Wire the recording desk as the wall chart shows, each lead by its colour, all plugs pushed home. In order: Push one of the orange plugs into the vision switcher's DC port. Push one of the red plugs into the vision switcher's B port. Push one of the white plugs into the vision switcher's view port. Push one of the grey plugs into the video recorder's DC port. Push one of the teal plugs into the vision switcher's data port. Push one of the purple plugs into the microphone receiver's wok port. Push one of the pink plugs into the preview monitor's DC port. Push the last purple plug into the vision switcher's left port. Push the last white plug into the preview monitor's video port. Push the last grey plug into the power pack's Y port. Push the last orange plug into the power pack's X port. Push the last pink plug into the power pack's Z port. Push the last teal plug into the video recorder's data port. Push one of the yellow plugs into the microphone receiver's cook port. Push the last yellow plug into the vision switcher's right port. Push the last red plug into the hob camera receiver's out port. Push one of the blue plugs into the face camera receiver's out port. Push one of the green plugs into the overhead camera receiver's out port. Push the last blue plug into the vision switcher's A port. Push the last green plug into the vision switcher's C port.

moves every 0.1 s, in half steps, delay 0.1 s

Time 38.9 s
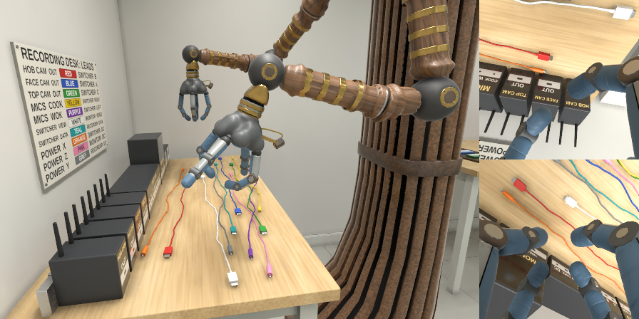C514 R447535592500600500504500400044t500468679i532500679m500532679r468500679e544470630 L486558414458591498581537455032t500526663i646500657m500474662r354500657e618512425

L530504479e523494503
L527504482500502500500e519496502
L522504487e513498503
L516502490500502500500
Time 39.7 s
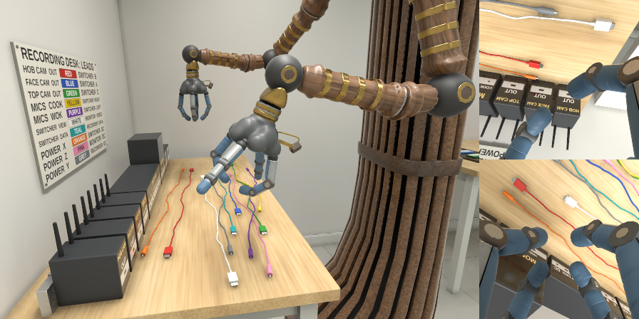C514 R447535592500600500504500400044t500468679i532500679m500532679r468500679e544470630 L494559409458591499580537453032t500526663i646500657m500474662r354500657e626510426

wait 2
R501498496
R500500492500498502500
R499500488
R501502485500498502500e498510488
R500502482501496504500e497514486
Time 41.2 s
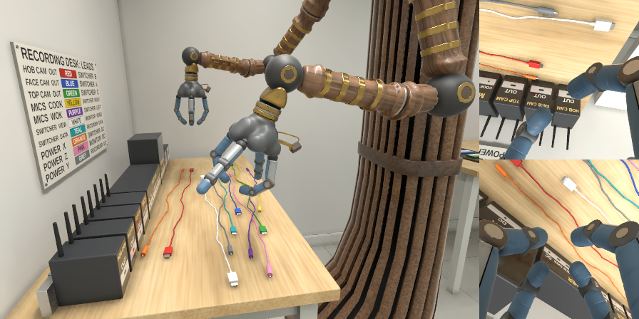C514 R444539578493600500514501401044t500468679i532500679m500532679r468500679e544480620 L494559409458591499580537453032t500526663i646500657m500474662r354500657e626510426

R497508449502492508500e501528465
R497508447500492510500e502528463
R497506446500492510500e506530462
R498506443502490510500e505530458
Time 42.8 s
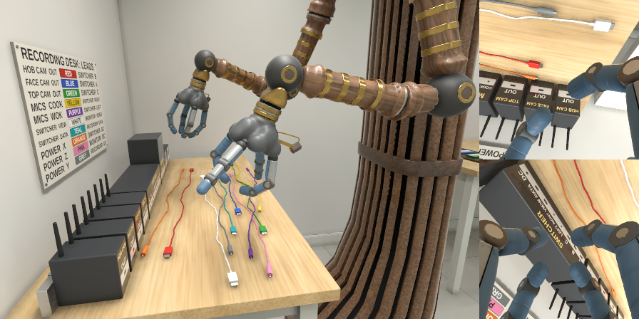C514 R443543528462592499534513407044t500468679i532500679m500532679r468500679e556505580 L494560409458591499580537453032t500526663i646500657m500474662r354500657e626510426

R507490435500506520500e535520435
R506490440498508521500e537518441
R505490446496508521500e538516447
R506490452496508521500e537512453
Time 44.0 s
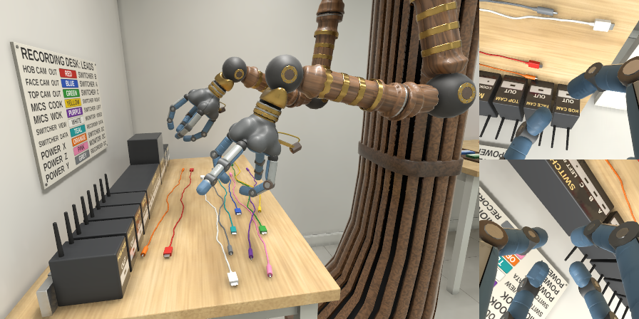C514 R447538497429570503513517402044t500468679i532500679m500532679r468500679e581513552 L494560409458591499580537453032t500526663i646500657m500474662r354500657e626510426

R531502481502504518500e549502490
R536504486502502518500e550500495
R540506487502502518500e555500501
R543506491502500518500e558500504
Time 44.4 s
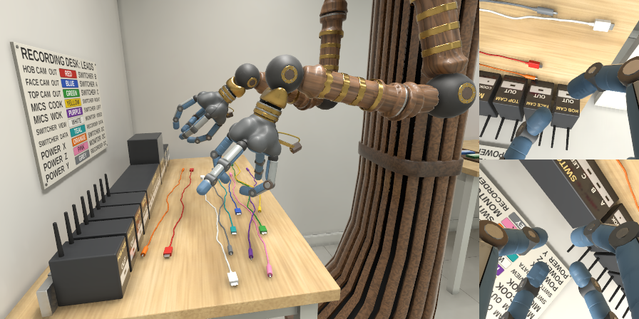C514 R453538492421561505508518402044t500468679i532500679m500532679r468500679e591514549 L494560409458591499580537453032t500526663i646500657m500474662r354500657e626510426

R541504493504498518500e551500510
R540504496504496518500e548498512
R540506498505496515500e546496517
R541506500505496515500e543496519
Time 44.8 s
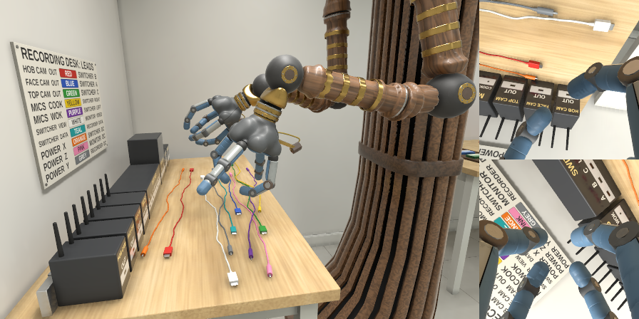C514 R462539490413549505507522403044t500468679i532500679m500532679r468500679e606513552 L494560409458591499580537453032t500526663i646500657m500474662r354500657e626510426

R541504500505494515500e542494524
R543506501507492515500e541494528
R541504501507490515500e539494531
R541504501507488515500e536494533
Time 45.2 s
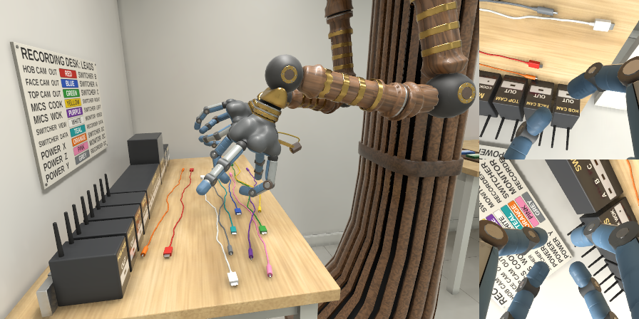C514 R470540490409541503509527404044t500468679i532500679m500532679r468500679e613512556 L494560409458591499580537453032t500526663i646500657m500474662r354500657e626510426

R540504504507488515500e534492536
R540506504507488513500e531490538
R540504504509486512500e527490539
R538504504509486512500e525490542
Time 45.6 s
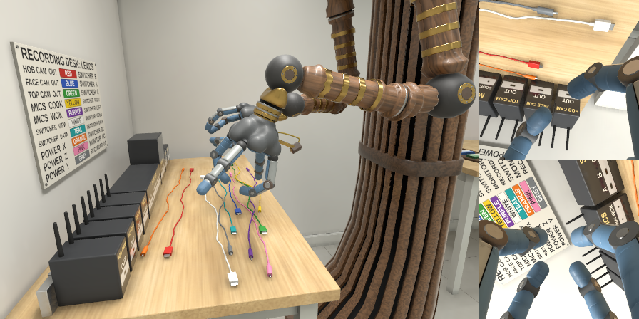C514 R478540490405532496515533407044t500468679i532500679m500532679r468500679e620511564 L494560409458591499580537453032t500526663i646500657m500474662r354500657e626510426

R536504505509484512500e521490542
R536504505509484512500e517488543
R536504505508484510500e515488544
R534506505508484509500e513488542
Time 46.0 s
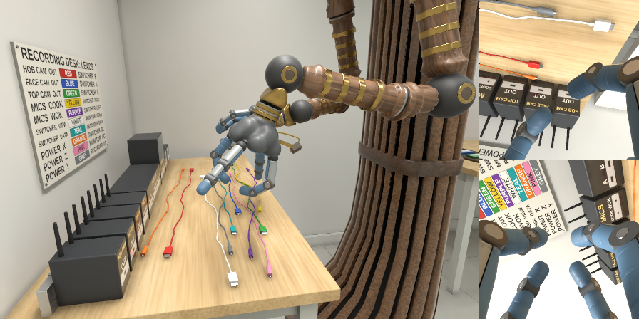C514 R486541490404524487522542412044t500468679i532500679m500532679r468500679e625508573 L494560409458591499580537453032t500526663i646500657m500474662r354500657e626510426

R532506506508484509500e511488543
R530504506510484510500e509488541
R528504504510484510500e505488542
R528506504508482509500e502488540
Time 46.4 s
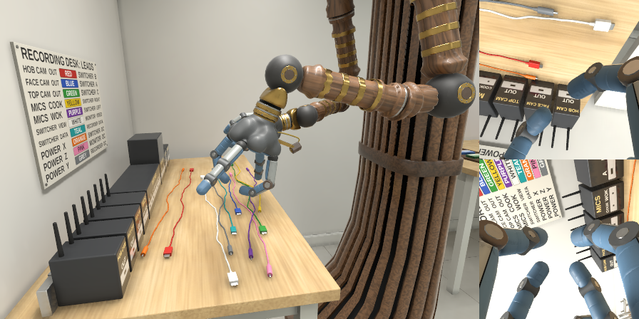C514 R493542490405518475531551419044t500468679i532500679m500532679r468500679e628505585 L494560409458591499580537453032t500526663i646500657m500474662r354500657e626510426

R528506504508484507500e502488540
R526506507509486506500e500488539
R522504506509484506500e497488535
R520506506507484505500e497488535
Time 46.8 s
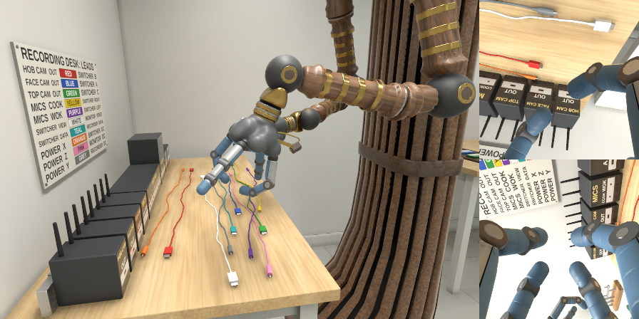C514 R498544491407516466536557426044t500468679i532500679m500532679r468500679e628503591 L494560409458591499580537453032t500526663i646500657m500474662r354500657e626510426

R520506506507486505500e494490532
R520506506507488505500
R516506507507488505500
R515504503507488505500
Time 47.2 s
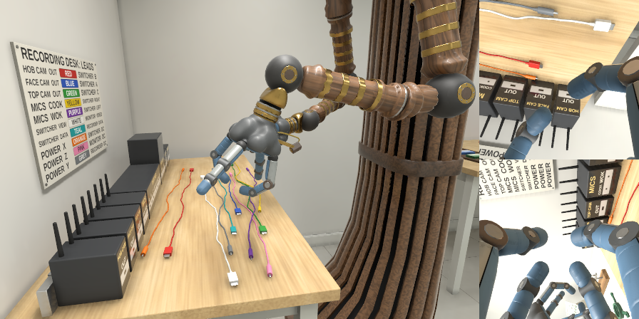C514 R503545492411515457543563435044t500468679i532500679m500532679r468500679e627500599 L494560409458591499580537453032t500526663i646500657m500474662r354500657e626510426

R513504505507490503500
R513504505505492503500
R511504504505492503500
R509504502504494501500
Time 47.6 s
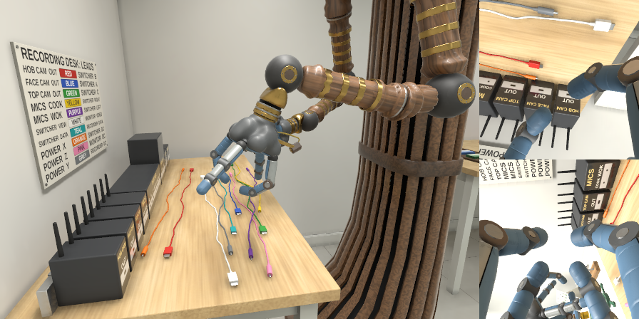C514 R505546492414515451545566440044t500468679i532500679m500532679r468500679e626499603 L494559409458591499580537453032t500526663i646500657m500474662r354500657e626510426

R507502505502494502500
R507502503502494502500
R507502503502496502500
hold
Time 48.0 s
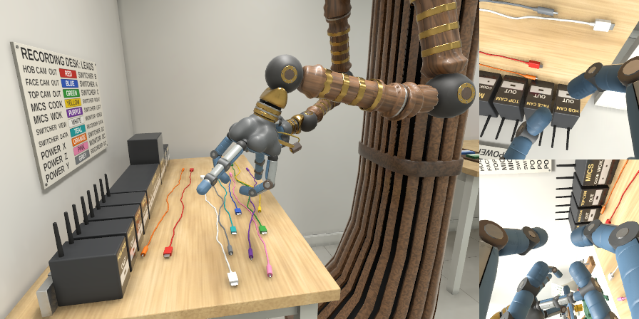C514 R507547493416516448547568445044t500468679i532500679m500532679r468500679e625498606 L494559409458591499580537453032t500526663i646500657m500474662r354500657e626510426

hold
hold
B501497501
B503489503
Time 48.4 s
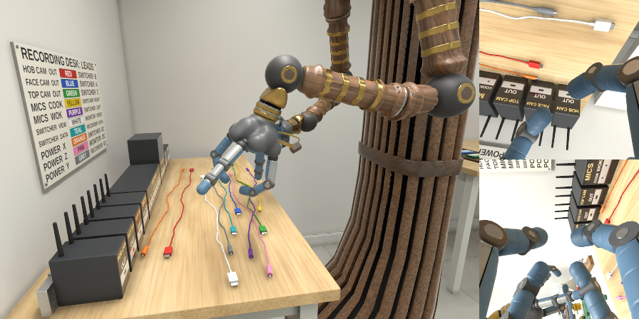C514 R507548493416516447547569445044t500468679i532500679m500532679r468500679e624497607 L494559409458591499580537453032t500526663i646500657m500474662r354500657e626510426

B506478505
B509467508
B512457511
R500500508500498500500 B514449512
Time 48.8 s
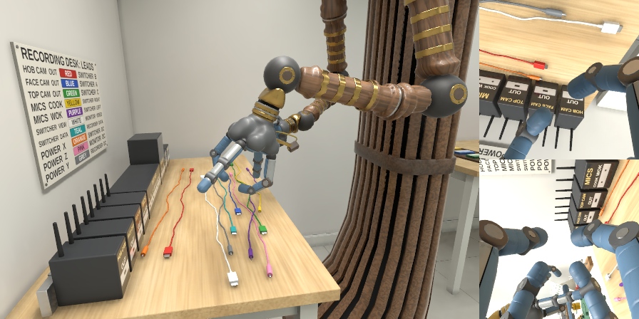C514 R504547501417516446548569446044t500468679i532500679m500532679r468500679e617497621 L493560417458591498581537455032t500526663i646500657m500474662r354500657e623510440

B515443513
L500500500 B516441515
R502500498 B517442515
B516444514
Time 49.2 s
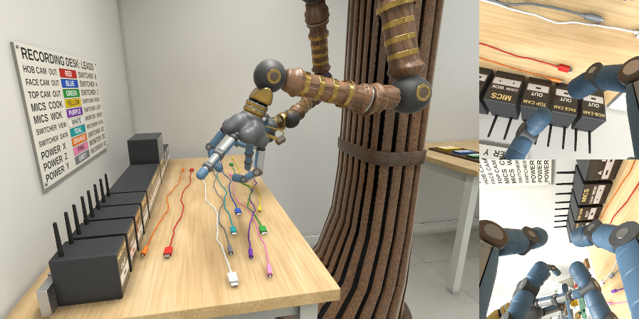C514 R497547519420516442551569448044t500468679i532500679m500532679r468500679e608497639 L489559435458591496583537458032t500526663i646500657m500474662r354500657e619510459

B514449513
B512456511
B510464508
B507475506
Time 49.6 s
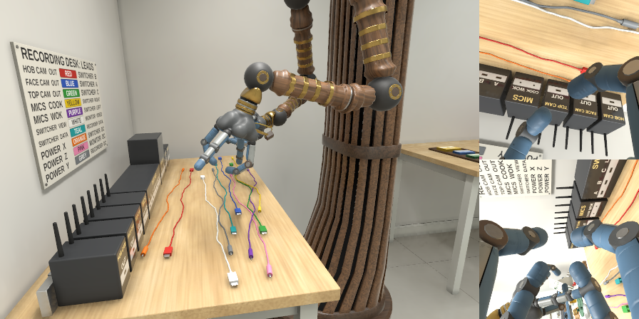C514 R488548537422516439553569450044t500468679i532500679m500532679r468500679e594497661 L483559452458591494584537461032t500526663i646500657m500474662r354500657e613510481

L503500494500500500500 B503487504
hold
hold
L504500498
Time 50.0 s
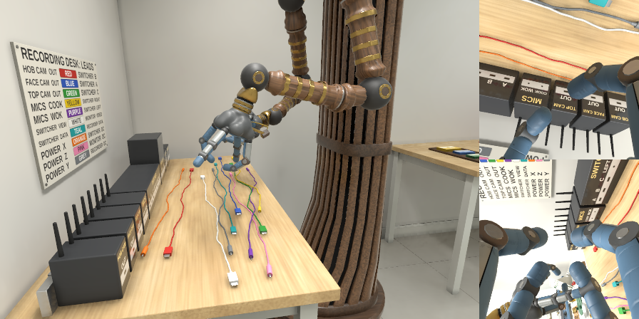C514 R486548542423516438553569451044t500468679i532500679m500532679r468500679e590497667 L482559458458591494585536462032t500526663i646500657m500474662r354500657e611510488

hold
hold
hold
hold
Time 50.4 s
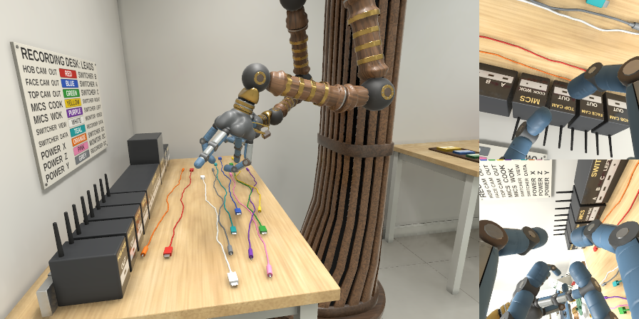C514 R486548541423516438553569451044t500468679i532500679m500532679r468500679e590497667 L482560457458591494585537462032t500526663i646500657m500474662r354500657e611510488

hold
hold
hold
R502510500e500510500 L502510500e500510500
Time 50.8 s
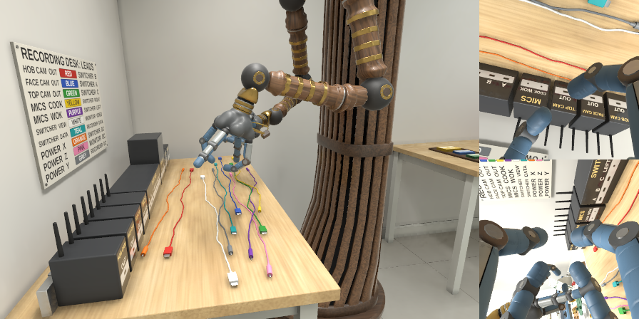C514 R486548542423516438553569451044t500468679i532500679m500532679r468500679e590497667 L482560457458591494585536462032t500526663i646500657m500474662r354500657e611510488

R502526502e500528500 L502526502e500528500
R502540502e498540500 L502540502e500540500
R502546500e496544500 L502546500e500542500
R502546500e494542501 L502546500e500542500
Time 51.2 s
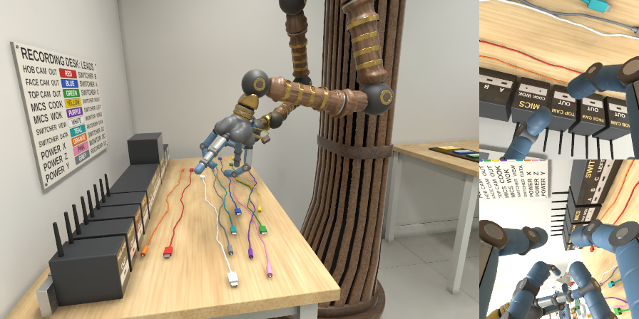C514 R486554542423516438553569451044t500468679i532500679m500532679r468500679e590505667 L482566457458591494585536462032t500526663i646500657m500474662r354500657e611518488

R502540500e500542500 L502540500e500542500
R502526500e508534499 L502524500e498536500
hold
hold
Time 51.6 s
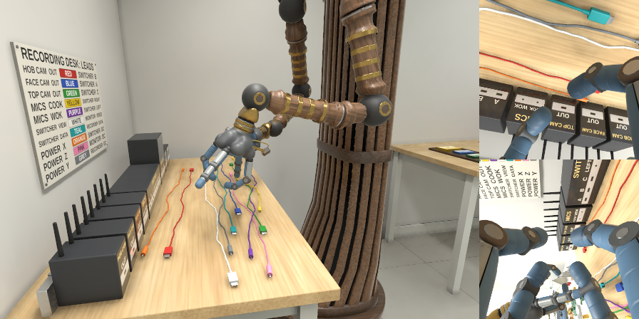C514 R486562542423516438553569451044t500468679i532500679m500532679r468500679e590512667 L482574457458591494585536462032t500526663i646500657m500474662r354500657e611525488

R502498502
hold
hold
E505497
E523488
